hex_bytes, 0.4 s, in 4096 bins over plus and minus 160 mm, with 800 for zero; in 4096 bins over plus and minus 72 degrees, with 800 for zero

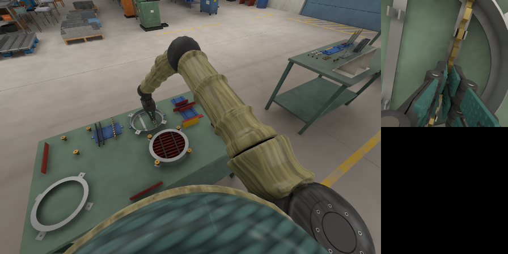R -287 749 748, 0 100 0, 87 0 49, 6. Base. Camera 776, 0 76 65, 100 0 0

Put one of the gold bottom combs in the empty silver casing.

8028018088008047FFD08800800800
